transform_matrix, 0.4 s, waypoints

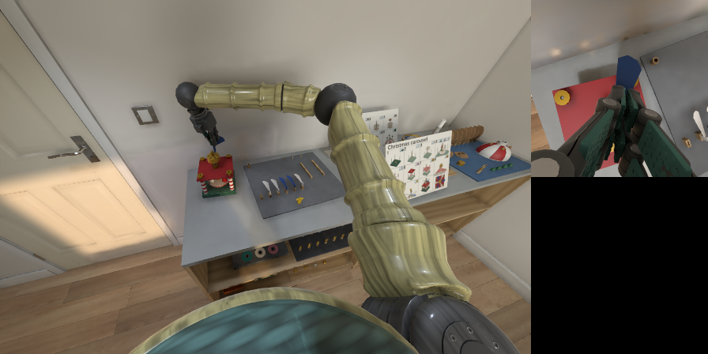R 884 -61 1065, 26 -23 -94, -65 -76 1, 2. Base. Head -21 42. Camera 128 -30 1489, 69 -26 -68, -35 -94 0
matrix: 0.715 -0.649 0.259 0.884 -0.608 -0.761 -0.229 -0.061 0.346 0.006 -0.938 1.065; gripper: 0.002
base: 0.000 0.000 0.000
head: -0.359 0.741

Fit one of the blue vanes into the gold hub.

matrix: 0.713 -0.649 0.266 0.883 -0.606 -0.761 -0.231 -0.059 0.353 0.003 -0.936 1.057; gripper: 0.000
